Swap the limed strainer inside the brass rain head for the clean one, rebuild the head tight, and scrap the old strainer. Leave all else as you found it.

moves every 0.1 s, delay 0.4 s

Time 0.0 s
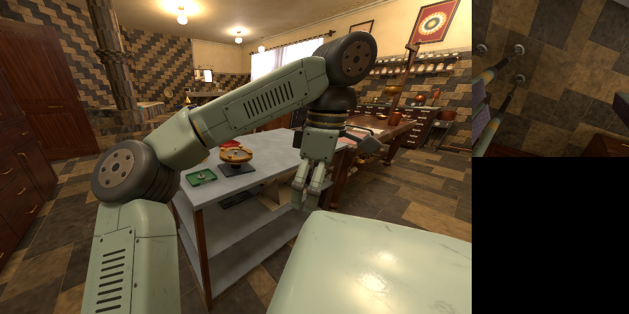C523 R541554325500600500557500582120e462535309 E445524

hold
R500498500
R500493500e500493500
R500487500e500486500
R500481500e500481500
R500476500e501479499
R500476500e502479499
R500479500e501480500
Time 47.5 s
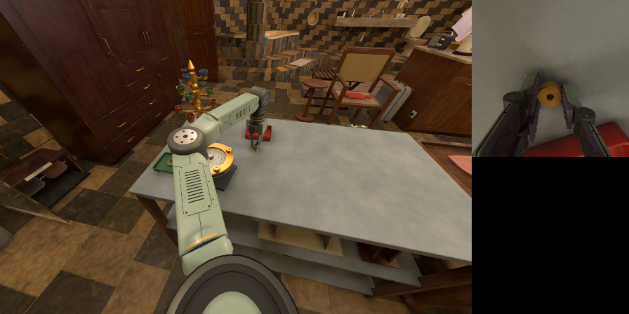C543 R524630406501600500416500555023e469574334 E497544

hold
hold
R500488500500513500500
R499476498500527500500
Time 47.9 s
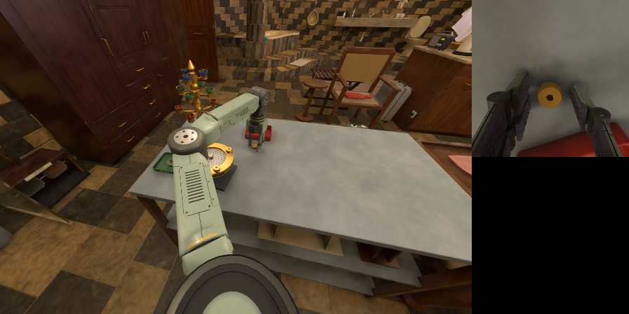C543 R524630406500600500416500555044e469574334 E497544

R494466490500536500500
R487462482500541500500
R481463475500545500500
R478466469500550500500
R477469466499553500500e469480478
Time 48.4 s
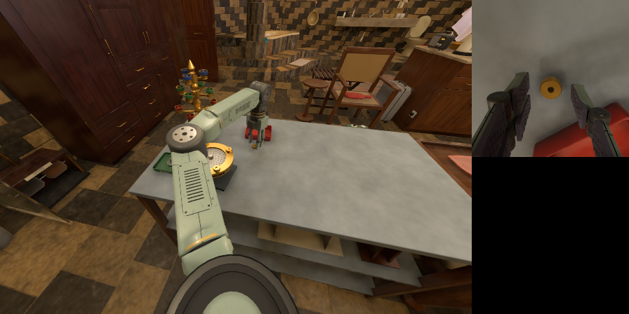C543 R523623405501600500434500576044e469572334 E497544

R476472464499556501500e469482476
R474475463499557501500e468482472
R473478462499557500500e469485471
R472481460499558500500e468492470
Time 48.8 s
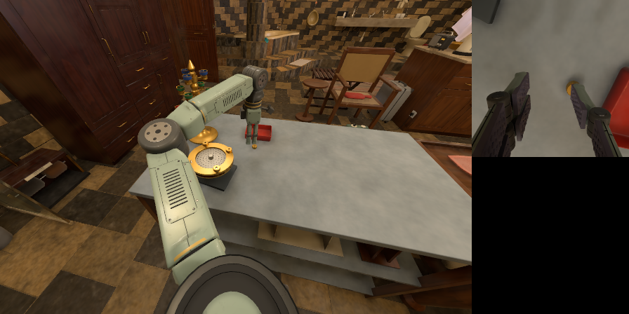C543 R515607393501600501500499600044e458564328 E497544

R473484460499556500500e470491467
R472488459498554500500e471492465
R471491457499552501500e471493461
R470496457499549500500e471504462
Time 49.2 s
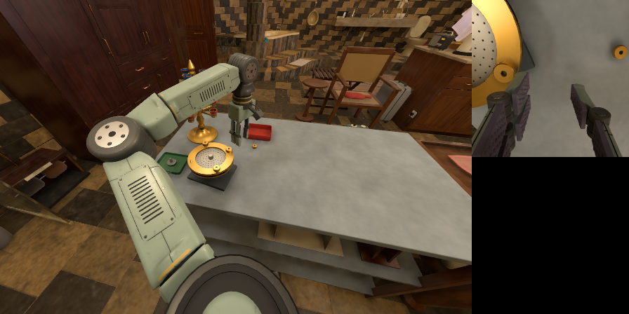C543 R504596376500600501577499564044e443556316 E497544

R472501460499544500500e474508463
R479508469499538500500e481506469
R486512479499531501500e487509480
R493509490499518500500
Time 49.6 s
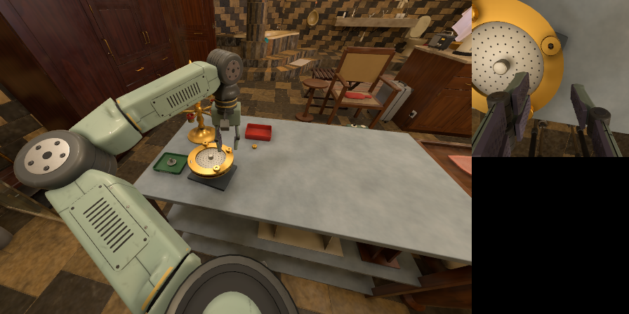C543 R492591358500600501599500489044e430553300 E497544

R497503497499506500500
hold
hold
R501513500499500500500
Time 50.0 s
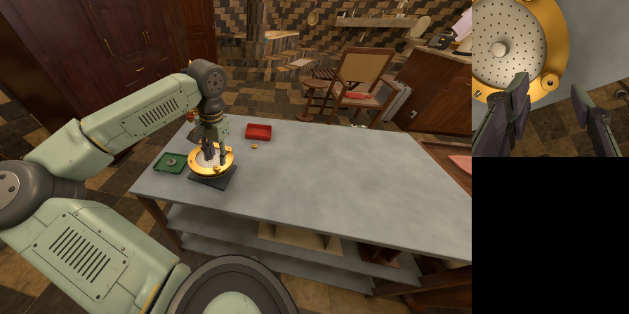C543 R483594346500600501581501441044e421557286 E497544

R501524500
R500524501
R500518500
R500510500
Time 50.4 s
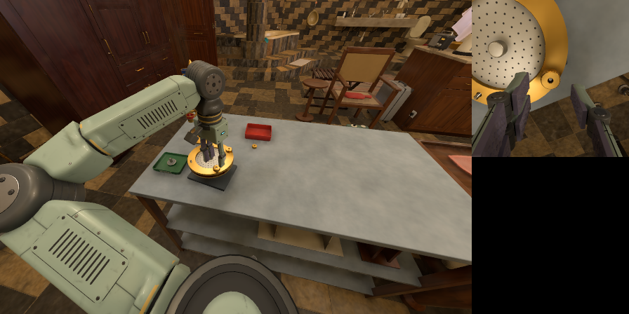C543 R483595346500600500579501439044e420558286 E497544

R500503500
hold
R500499500500500500460
R500500500500500500460
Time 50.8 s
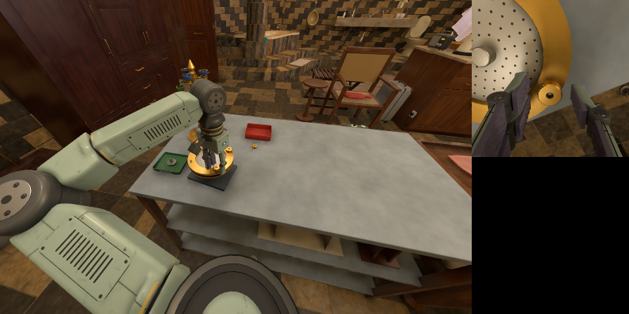C543 R483605346500600500579500439044e419563286 E497544

R500500500500500500460
R500500500500500500461
hold
hold
hold
